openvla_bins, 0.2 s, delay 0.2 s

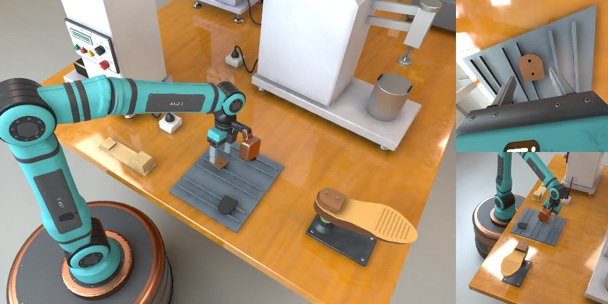R -26 8 1233, -12 77 63, 62 -44 65, 68. Base. Camera 1001, 1 -65 -76

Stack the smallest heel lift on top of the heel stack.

128 131 132 128 128 128 135 128 128 128
